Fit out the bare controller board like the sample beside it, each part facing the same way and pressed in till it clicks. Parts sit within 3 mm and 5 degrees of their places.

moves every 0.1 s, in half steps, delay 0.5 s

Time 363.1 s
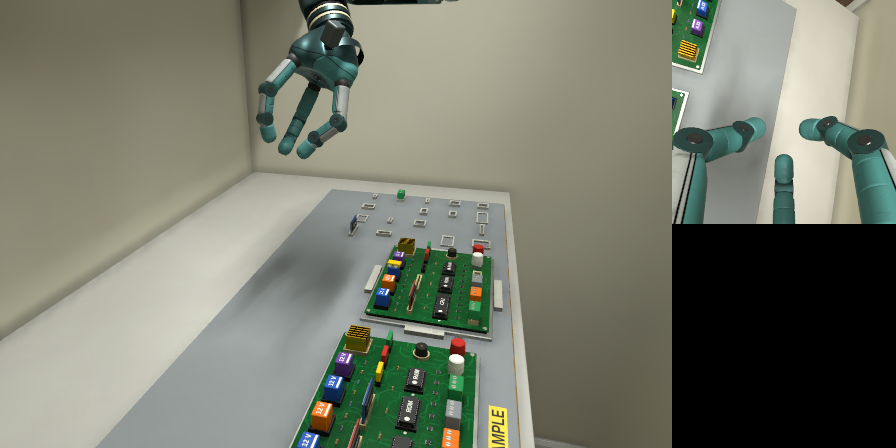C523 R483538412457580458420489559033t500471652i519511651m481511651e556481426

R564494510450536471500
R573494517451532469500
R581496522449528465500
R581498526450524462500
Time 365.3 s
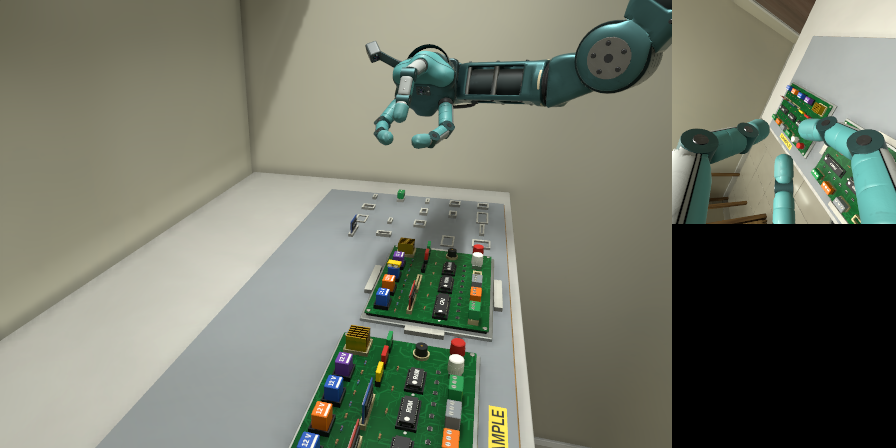C523 R522537418463542417517591538032t500476653i521512653m479512653e595515430

R500544500e498542501
R500540500e500542500
R500540500e500542500
R500540500e500544500
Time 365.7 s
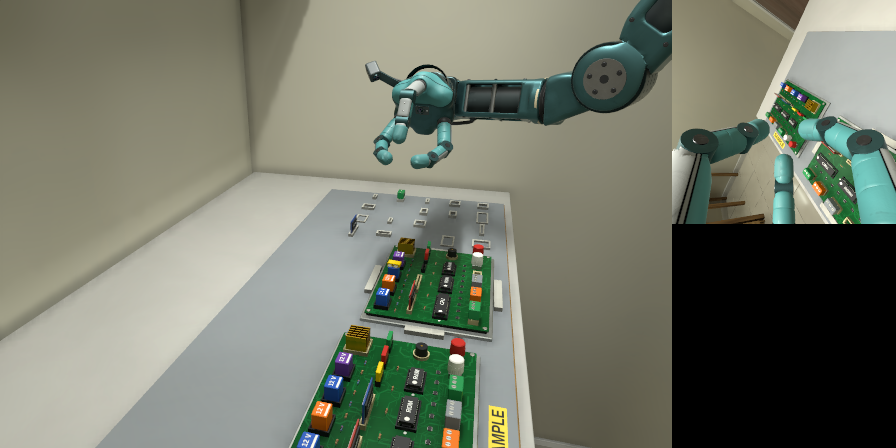C523 R522546418463542417517591538032t500476653i521512653m479512653e594524430

R500542500e500544500
R500542500e500544500
R500542500e500544500
R500544500e500544500
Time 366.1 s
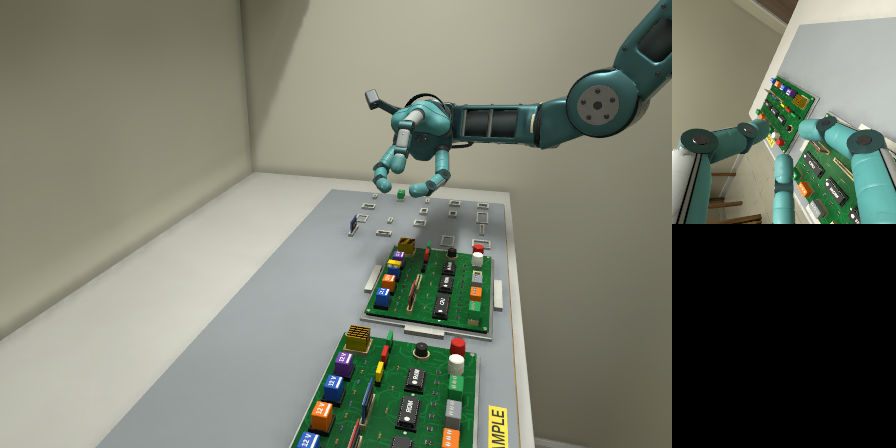C523 R522555418463542417517591538032t500476653i521512653m479512653e594532430

R500544500e500544500
R500544500e500544500
R500542500e500544500
R500538500e500544500
